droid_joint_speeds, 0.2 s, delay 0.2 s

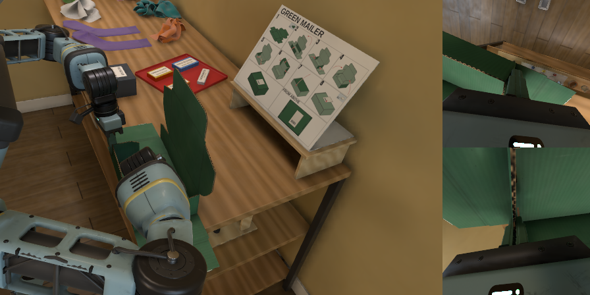R joints 116 45 -105 126 51 -75 87, 484 -174 41, 44 1 -90, -3 100 -1, 3. L joints 99 40 -81 125 75 -83 85, 399 103 47, 3 -20 -98, -3 98 -20, 0. Torso joints 388. Base. Camera 225 -678 747, 44 62 -65, 86 -49 12

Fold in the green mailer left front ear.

[0.00, -0.01, 0.00, 0.01, 0.00, -0.01, 0.01, 0.96, 0.09, 0.06, 0.05, 0.11, 0.15, -0.10, 0.04, 1.00, -0.001, 0.000, 0.000, 0.00]
